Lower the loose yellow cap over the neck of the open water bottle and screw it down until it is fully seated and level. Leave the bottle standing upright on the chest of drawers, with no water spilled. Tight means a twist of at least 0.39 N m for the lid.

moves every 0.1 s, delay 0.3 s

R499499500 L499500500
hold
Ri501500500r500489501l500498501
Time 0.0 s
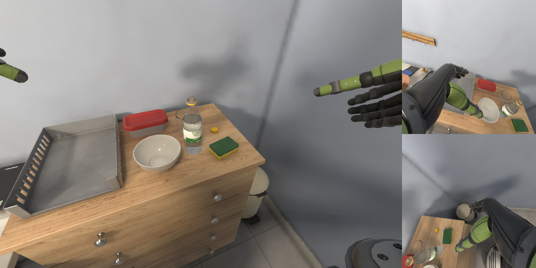C539 R563537321453564560588537530096t515488623i521606624m504606625r487607622l472604602e622521244 L434517312545567559578504437096t515512623i521394624m504394625r487393622l472396602e377526232

Ri502500500m501500500r500458494l502476507
R500500501m502500500r502437467l506446496
Rm502500500r503451448l507440468
Ri501500500l505463455
Rl501490466
hold
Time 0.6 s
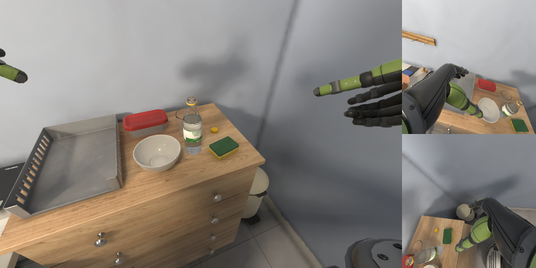C539 R564537321453564560588537530096t515488623i523606624m506606625r489542589l477548596e622521244 L434517312545567559578504437096t515512623i521394624m504394625r487393622l472396602e377526232

Rr500500498l500502495
Rr500501496l501501497
Rr500501496 Li501500500r500511501l500502501
Rr500500498l500500499 Li502500500m501500500r500542494l502524507
Rr500500499 Li502500500m502500500r502563467l506554496
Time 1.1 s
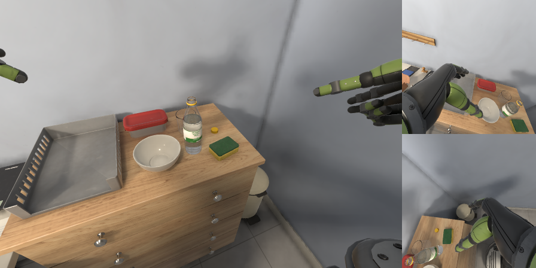C539 R564537321453564560588537530096t515488623i524605624m506606625r490540568l479539560e622521244 L434517312545567559578504437096t515512623i521394624m504394625r487394622l472396602e377526232

Lr503549448l507560468
Ll505537455
Ll501510466
hold
Rt500501500i500499500m500499500 Lr500500498l500498495
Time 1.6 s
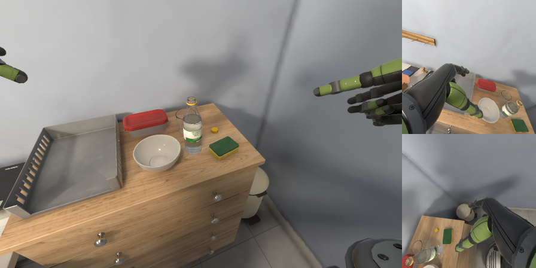C539 R564537321453564560588537530096t515488623i524605624m506606625r490540566l479539560e622521244 L434517312545567559578504437096t515512623i523394624m506394625r490460574l479462576e377526232

R499500505501497500500t500512501i500485501m500488500 L503501504r500499496l501499497
R499500512501492499500i500485501 L509504509501500498500t500499500i500501500m500501500
R496502524503484498500t500513501i500488500m500488500 L518511517503501497500t500495501i500508501m500505500l500500499
R490504536506475496500t500511500i500489500m500488500 L527520525504502496500
R483507545507469494500t500511500i500489500m500488500 L533527530505502495500t500493501m500505500
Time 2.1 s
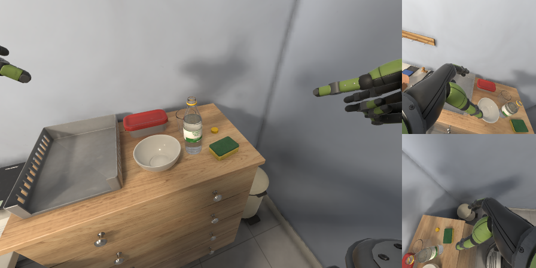C539 R563537323450564558586536535082t515497624i524592626m506597625r490540566l479539560e624524247 L436518313545566560578504437096t515512623i523395624m506394625r490460567l479461560e378526234

R478510549508466493500t500511500i500494500m500488500 L534532531505502494500t500498501m501500500
R474515551510466492500t500505500i500495500m500495500 L532535530505502493500t500491502i500504501m500504501r500500499l500500499e510513531
R473519552511466491500t500503500i500496500m500495500 L530537527506502494500t500499500i501500500m500501500l501500500e511516530
R474527552512468490500t500503500m500496500 L530538525506502494500t500493501i500504501m500504500r500500499l500500499e511521531
R475536554514469490500t500504500m500497500 L529539524506502494500t500486501i500507501m500508500r500500497l500500497e514526532
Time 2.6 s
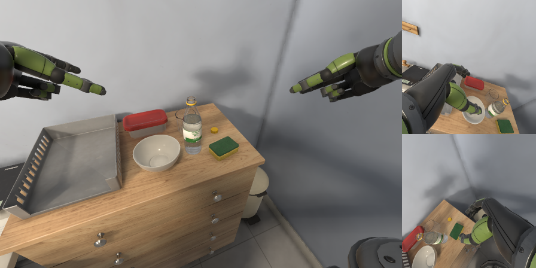C539 R553541345430565531555521581052t515513625i524580625m506580625r490540566l479539560e627539269 L453533329553556563576502435088t515504625i523403626m506400626r490460566l479461560e382531249

R476543553514471488500i500498500 L528540524506502494500t501479501i499510501m500510500l501500497e514530530
R476548550514473485500t501510499i500494500m500495499r500500498l500500498 L528542524506502494500t500507499i500496499m500499500r500500501l500500501e516535529
R471546543513474483500t500501500i501500500m501500500r499500500l501500500 L526541523506502494500t500515498i501492499m500494500l500500502e519544527
R464542535512473480500i500502500m500501500r500500501e462538550 L526541521506502494500e522561523
R461536527511473478500r500500501l500500501 L522536518504501495500l500500501e523564517
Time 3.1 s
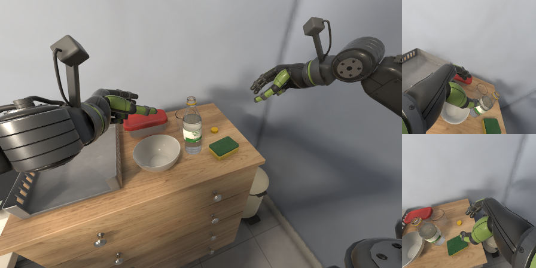C539 R539562373435576506501493600041t515519624i524574625m506575625r490540566l479539559e620556294 L469554343561543566573501432064t516488627i523411627m506409626r490460564l479461557e389545266

R462532522510474477500 L517529514e522550511
R467535518508474476500 L512520510502500499500
R474540516507474476500 L508512506
R481542514506477479500 L504506503
R487541511504481483500
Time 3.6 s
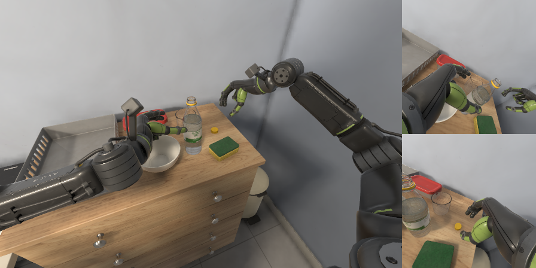C539 R521586389474597497443487581044t515518624i524576626m506576625r490540566l478539560e597571317 L481573353565534568572500431086t515503625i524403626m506403626r490460566l478461559e400572273

R492532507503486487500
R494519504502491492500
R495509501501496496500
R498503499501499499500
hold
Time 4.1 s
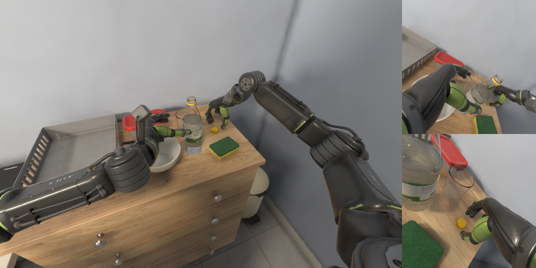C539 R516603394499600499422500562044t515518624i524576626m506576625r490540566l478539560e582574325 L482574354565534568572500431086t515503625i524403626m506403626r490460566l478461559e402573274

R500498499
hold
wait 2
R499497498 L499498498
R499496498
R499497498 L499498498
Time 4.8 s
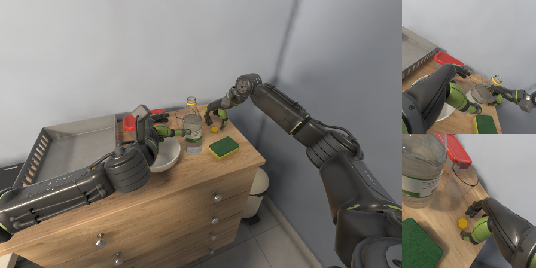C539 R516604394500600500421500561044t515518624i524576626m506576625r490540566l478539560e582574325 L482574354565534568572500431086t515503625i524403626m506403626r490460566l478461559e402573274

hold
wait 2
R499501499
R498503499
R498504499
R498504499
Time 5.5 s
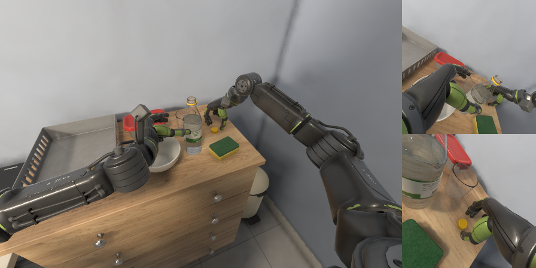C539 R516604394500600500421500561044t515518624i524576626m506576625r490540566l478539560e582574325 L482574354565534568572500431086t515503625i524403626m506403626r490460566l478461559e401573274

R498504499
R499505499
R500505498
R500504498
R500503499
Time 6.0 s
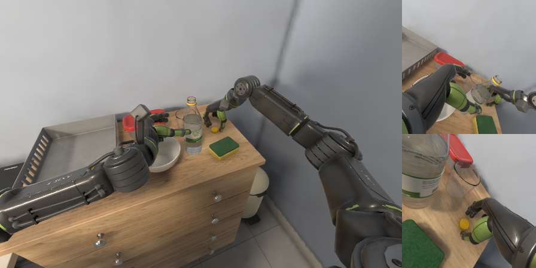C539 R515607394500600500421500561044t515518624i524576626m506576625r490540566l478539560e581576325 L482574354565534568572500431086t515503625i524403626m506403626r490460566l478461559e401573274

R500504499
R499504499
R500498499
hold
hold
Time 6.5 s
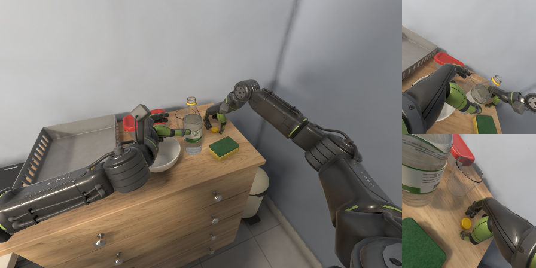C539 R515609395499600500421499561043t515518624i524576625m506576625r490540566l478539560e582577325 L482574354565534568572500431086t515503625i524403626m506403626r490460566l478461559e401573274

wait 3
R499499498
Rt500506500i500495500m500495500
hold
Rt500506500i500495500m500495500
Rt500505500i500495500m500495500
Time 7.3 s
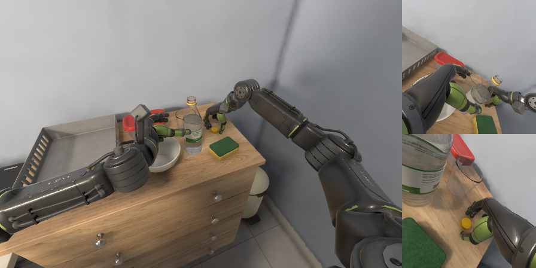C539 R515609394500600500421500561043t515518624i524576625m506576625r490540566l478539560e582577324 L482574354565534568572500431086t515504625i524403626m506403626r490460566l478461559e401573274

Rt500504500i500495500m500495500
Rt500504500i500494500m500495500
Rt499500500i500494500m500498500
Rt500502500i500498500
Rt501509498i499497499m500497499r500500499l500500499
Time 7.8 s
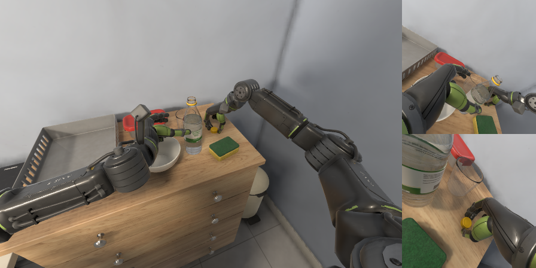C539 R515609394500600500421500561028t515526625i524569626m506568625r490540566l478539560e582577324 L482574354565534568572500431086t515504625i524403626m506403626r490460566l478461559e401573274

Rt502516496i499495498m500494498r500500497l501500497
Rt502519494i499492497m500492496
Rt502517495m500492497r500500497l501501497
Rt501517495i499490497m500491497r500500497
Rr500500497l500500498
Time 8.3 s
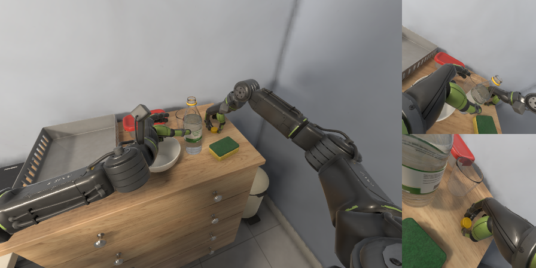C539 R515609394500600500421500561024t515528624i524567626m506567625r490540564l479539558e582577324 L482574354565534568572500431086t515504625i524403626m506403626r490460566l478461559e401573274

Ri498490498r500500497l500500498
R499497499t502520494i498489497m500489496r500500497l500500498 L500499499i500499500
R499491499t503525491i498486496m499487495l500501498 L502500502t500495501i499501500m500502500
R499483499t503526491i498486496r500501498l500501498 L505501507t500501500i500499500m500499500
R499469498500497500500l500501498 L510503511t500494501i500502501m500503500r500500499l501500499
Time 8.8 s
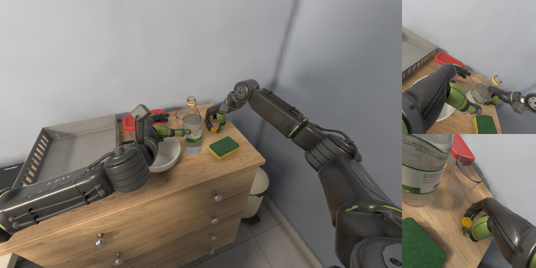C539 R515609394500600500421500561024t515528624i524567625m506566625r490540560l479540554e582577325 L482574354565534568572500431086t515504625i524403626m506403626r490460566l478461559e402573274

R498458497500494500500t503526491m500487495r500501498 L513505514t500499499i500503499r500500501l501500500
R497450496500493500500r500501499l500501499 L514506515t500495501i500503500m500503500r500500499e517501511
R496448494500493500500 L514506515t500500499i500500499m500503500r500500501l500500501
R495448493500493500500r499501499 L513505514t500497500i500501500r499500500
R493450491500492500500 L512505511t500490500i500505500m500506499r500500498l500500498
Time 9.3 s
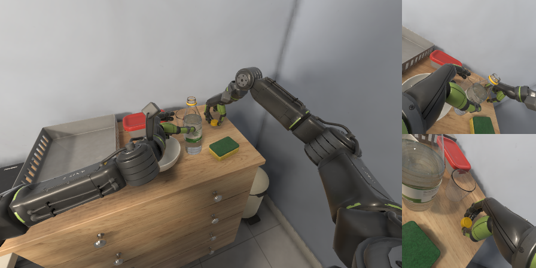C539 R515594394500600500418500557023t515528624i524566625m505566625r490541557l478541551e579570327 L487576360565534568572500431079t515499625i524406626m506405626r490460566l479461559e408574278

R491451488500492500500 L508503507t499498500m500505500r500501500l500501500
R488451485500492500500 L504502504t499499499i500504500m500505500r500500501l500500501
R486453481500493500500 L501500501t500500499i500504500m500505500r500500501l500500501
R483458477500493500500e488476503 L500499499i500504500m500505500
R478467471500492500500 Lt500496500i500504500m500505500
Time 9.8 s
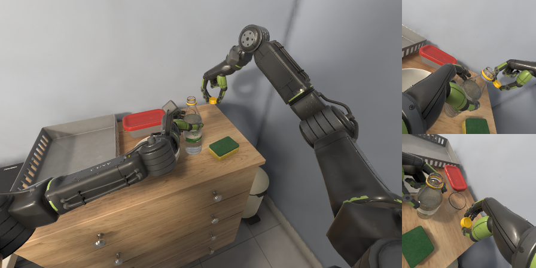C539 R511567389500600500410500544023t515528624i524566625m506566625r490542556l478542551e572556331 L493579367565534568572500431068t515493625i524410626m506412625r490460565l479461559e415576281

R474477466500492500500 Lt499500500i500504500m500505500
R474491466500493500500 Lt500501500i500504500m500505500
R478501470500495500500 Li500504500m500499500
R484506478499497500500 Li500505500m500499500
R490505486 Lt500499500i500505500
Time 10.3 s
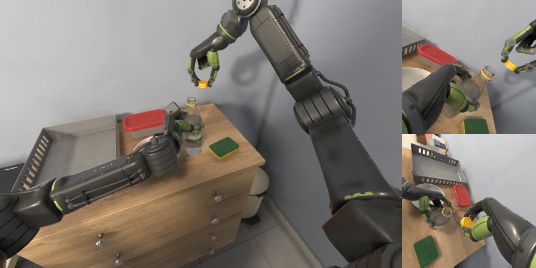C539 R500550375500600501405500531023t515528624i524566625m506566625r490542556l478542551e566550333 L493580367565534568572500431061t515494624i524416626m506418625r490460566l479461560e415576282

R495502493 L500500499i500505500
L500501499t500495500i500502499m500502499
L500503498t501484500i499507499m500507499r500499498l500499498
R500499499 L500503498t501474497i499512498m500512497r500500497l501500497
L499503499t501471496i498514498m500513497r500500497l501499497
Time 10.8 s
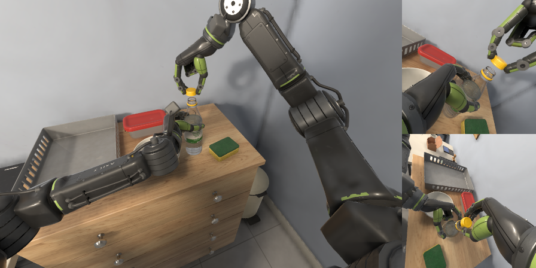C539 R494553367500600500404500527023t515528624i524566625m506566625r490542556l478542551e566553333 L494580367565534568572500431060t515494624i524422626m506418625r490460566l479461560e415577282

L499504500t501471495i498516497m500514497r500500497l501499497
Lt500472495r500500497
Lr500500497l500500498
Lr500500497l500500498
hold
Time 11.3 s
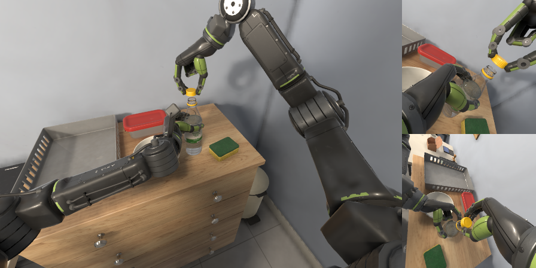C539 R495553367500600500404500527023t515528624i524566625m506566625r490542556l478542551e566553333 L494581368565533568572500431052t517490624i524423625m507422625r490460562l479460556e415577282

Lt498473496r500499497l500499498
hold
hold
R500501499 Lt497473495r499499499l500499499
R500504500
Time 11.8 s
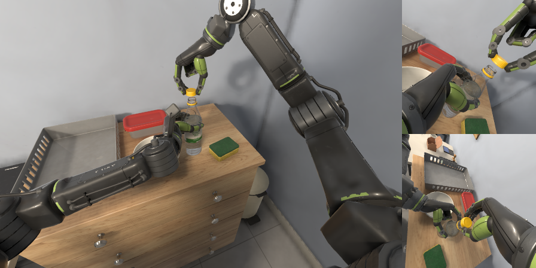C539 R495553367500600500404500527023t515528624i524566625m506566625r490542556l478542551e566553333 L494581368566533568572500431051t518489624i524424625m507423625r490459558l479459552e415577282

R500505500501500500500
R500504500 Lt496473495r500498499
R500504499
R500505499
R500505499
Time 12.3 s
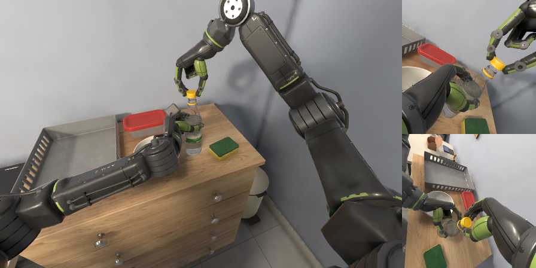C539 R495555367500600500404500527023t515528624i524566625m506566625r490542556l478542551e567554333 L494581368566533568572500431051t517489624i524424625m507423625r490458556l478458551e415577282

R500505499
R500504499
R499504500
R499504500
R500499499 L500499499500500500500
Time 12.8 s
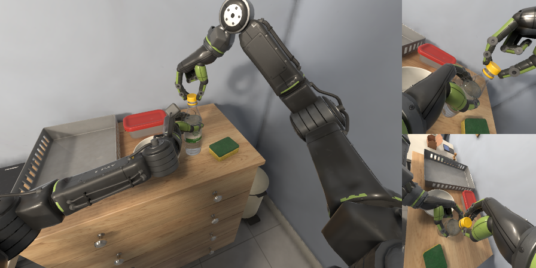C539 R495558367500600500404500527023t515528624i524566625m506566625r490542556l478542551e568556333 L494581368566533568572500431051t517489624i524424625m507423625r490457556l478458551e415577282

hold
R499499500t503527490i497486495r500501500
hold
R499499498
hold
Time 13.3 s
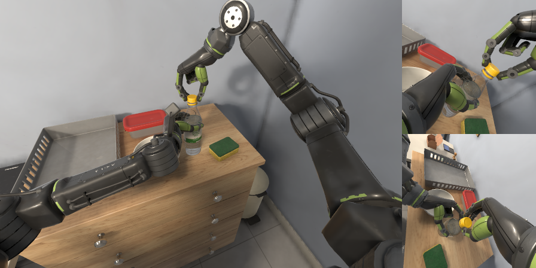C539 R495558368500600500404500527023t516528624i524566625m506565625r490542556l478542551e568556332 L494580368566533568572499431051t516489624i524424625m507423625r490457556l478458551e415577282

R499499499500503500500
R499499499500513500500 L499502499
R500499499500526499500 L499504499
R500499498501538499500 L499505499
R499499499501545499500 L499506499
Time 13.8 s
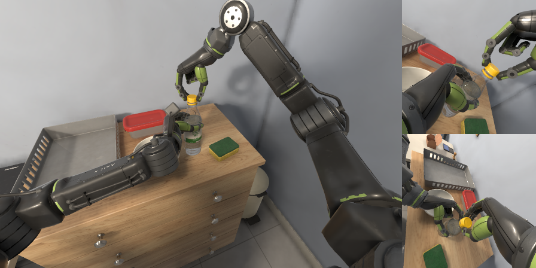C539 R495558367500600500405500531023t516528624i524566625m506565625r490543556l478542551e569556332 L494580367566533568572499431051t516489624i524424625m507422625r490457556l478458551e415577282

R498499499500548499500 L499507499t496474495i499514498
R498499499500549500500e485482503
R498498499501549500500e489465500 L499507500
R498498499501548500500e484455498
R498498499501549500500e477452495
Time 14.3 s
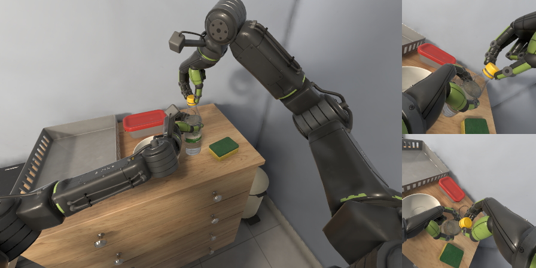C539 R495559367501600500454501589023t515528624i524566625m506565625r490543556l478542551e566552333 L493581368566532568572500431051t517489624i525424625m507422625r490457556l478458551e415578282

R498497499501549500500e471452492
R499497499501548500500e466455489
R498497499500548500500e461456485
R499497499500549500500
R499497499501547500500
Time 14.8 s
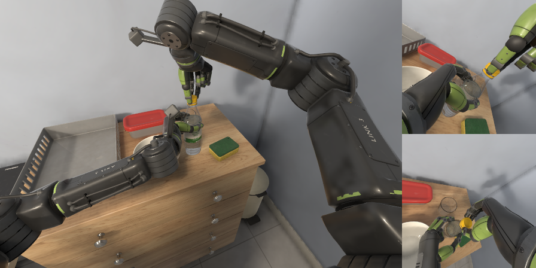C539 R494559367501600500543500590023t515528624i524566625m505566625r490543556l478542551e554527330 L493581368566532568572500431051t517489624i525424625m507423625r490457556l478458551e415578282

R499496499501537500500
R499496499501526500500t502519494i498490497m500490496
R500496499501513500500t501506499i500497499m500497499
Rt500499500i500501500m500501500
Rt500497500i500503500m500503500 L501506499
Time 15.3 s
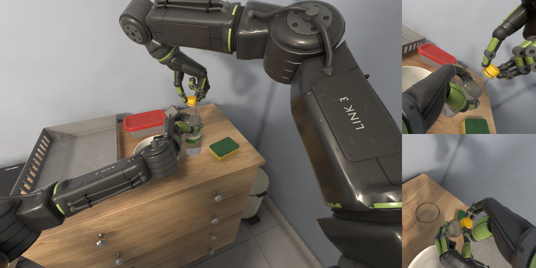C539 R494560367500600499596500528023t515528624i524566625m505566625r490543556l478542551e534513321 L494581368566532568572500431050t517489624i525424625m507423625r490457556l478458551e416578281

Rt500494500i500505500m500505500
Rt500494500i500506500m500505499r500499504l500500503
Rt501496500i500502500m501503500l501498505
Rt501499500r500497504l501498506
Rr500499505
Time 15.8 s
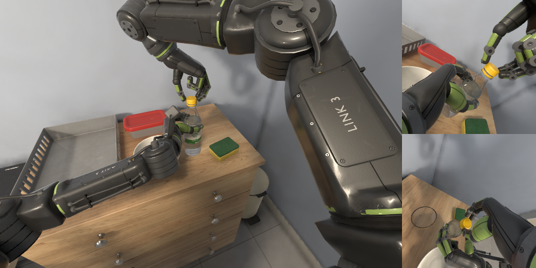C539 R494558367500600500597500525033t514523624i524571625m505571626r490542556l478542551e533512320 L494581368566532568572500431051t515489624i525424625m507422625r490457556l478458551e416579282

Rm500499500r500500505
Rl500500502
Rr500500502
Lt499472495i497514497
Rl500499501
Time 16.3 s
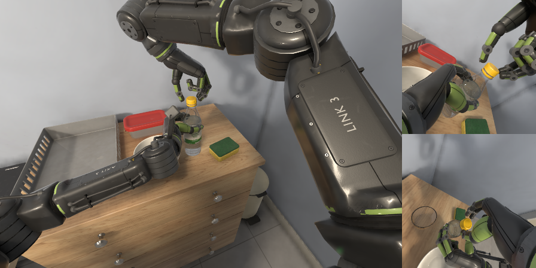C539 R494559367501600500597500525037t515521624i524572625m506573626r490540565l479540558e533512320 L494581368566532568572500431052t515490624i525424625m508422625r490457556l478458551e416579282

hold
R502500500e498498498
R502500501
hold
hold
Lt500472496
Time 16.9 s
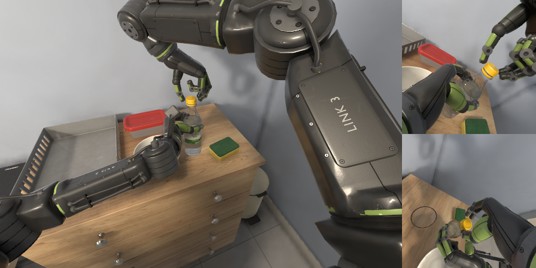C539 R495559368501600500597499525037t515521624i524572625m506572626r490540566l478539560e533511320 L493581368566532568572500431054t515491624i525423625m508421625r490457556l478458551e416578282

R501500499
R501500499500494500500t500499500i500502500m500502500
R501499499500483500500
R501498500500470500500i500501500
R501498500500460500500e536488498
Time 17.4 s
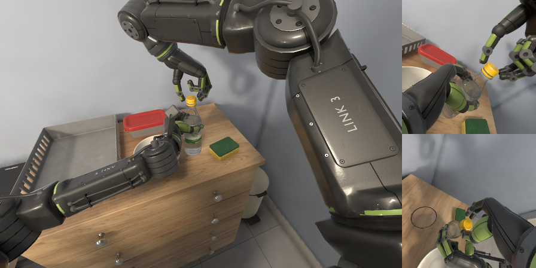C539 R495559368501600500596500529037t515521624i524573625m506573626r490540566l478539560e534511319 L494581368566532568572500431054t515491624i525423625m508421625r490457556l478458551e416578282

R501499500500455500500
R501499499500452500500
R501500500500452500500e547503499
R502500500500453500500 Lt501471495m498513497
R502500500500453500500
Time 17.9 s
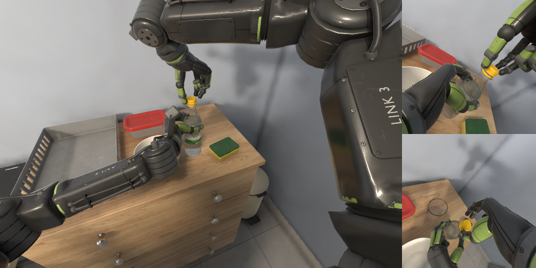C539 R495559367501600500551500586039t515520624i524574625m506574626r490540566l478539560e553507319 L493581368566532568572501431054t515491624i525423625m508421625r490457556l478458551e416578282

R501500500499452500500e542519502
R501500501499452500500
R501500500499452500500
R501501500499453500500
R500501500500453500500e511523506
